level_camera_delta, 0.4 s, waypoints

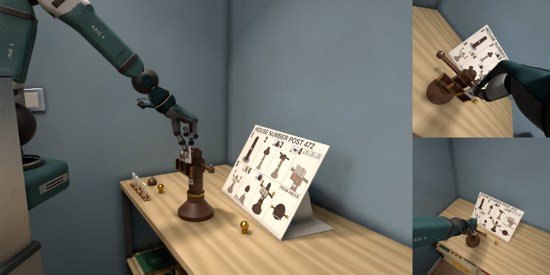R -59 212 935, 11 99 -10, 86 -5 51, 0, tips 15 40 124, 16 55 125, 6 45 63. Base. Camera 1278, 0 19 98, 100 0 0

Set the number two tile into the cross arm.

R503502496500500499500t501508497i501492497m500500500 B500500500
